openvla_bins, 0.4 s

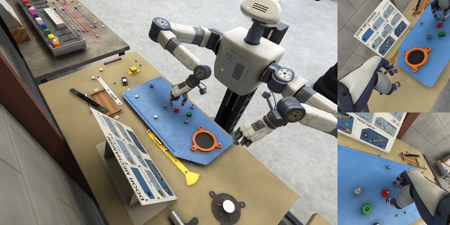R 46 -45 1004, -7 64 76, -99 6 -14, 28, tips 15 17 125, 15 76 126, 6 43 73, -10 40 65, -22 39 59. L 307 116 786, -6 63 77, 97 -15 19, 27, tips 15 -26 124, 24 -67 126, 6 -67 125, -10 -40 66, -21 -39 59. Base. Camera 826, 6 -63 -77

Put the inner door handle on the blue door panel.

130 108 103 128 128 128 68 128 129 127 128 127 127 128 128 128 128 128 128 129 128 129 128 128 128 128 128 128 70 128 128 128 128 128 128 128 128 128 128 128 128 128 128 128 128 128 128
